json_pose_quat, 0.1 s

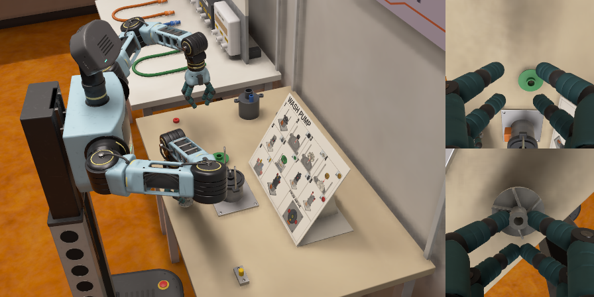R 254 -43 51, 0 0 -100, -66 -76 0, 13, tips 19 -16 131, 19 14 131, -19 7 128, -19 -7 128. L 358 265 204, 0 0 -100, 98 18 0, 29, tips 19 23 131, 19 -23 131, -19 -23 131, -19 22 131. Base. Camera 261 -1357 1277, 8 78 -62, 99 -14 -4
{"right": {"position": [0.254, -0.043, 0.051], "rotation": [0.002, -0.937, 0.350, -0.002], "gripper": 0.013, "thumb": [0.019, -0.016, 0.131], "index": [0.019, 0.014, 0.131], "middle": [-0.019, 0.007, 0.128], "ring": [-0.019, -0.007, 0.128]}, "left": {"position": [0.358, 0.265, 0.204], "rotation": [0.002, 0.639, 0.769, 0.000], "gripper": 0.029, "thumb": [0.019, 0.023, 0.131], "index": [0.019, -0.023, 0.131], "middle": [-0.019, -0.023, 0.131], "ring": [-0.019, 0.022, 0.131]}, "base": [0.000, 0.000, 0.000]}

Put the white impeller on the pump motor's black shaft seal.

{"right": {"position": [0.254, -0.043, 0.062], "rotation": [0.000, -0.937, 0.349, -0.001], "gripper": 0.000, "thumb": [0.019, -0.011, 0.129], "index": [0.019, 0.006, 0.128], "middle": [-0.019, 0.005, 0.128], "ring": [-0.019, -0.005, 0.128]}, "left": {"thumb": [0.019, 0.024, 0.131]}}
